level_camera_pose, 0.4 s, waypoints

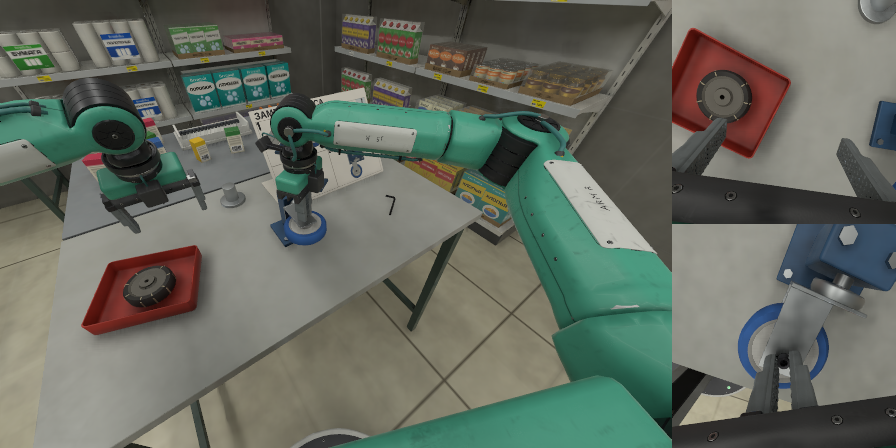R -71 375 433, -1 100 -1, 38 1 92, 12. L -324 325 373, -14 97 21, 82 0 57, 110. Base. Camera 1375, 0 69 73, 100 0 0
R482594358499600499538501592012 L419581343486597521582500557110 B500500500

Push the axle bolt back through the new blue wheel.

R482594358499600499580501560000 L419581343485597521582500557110
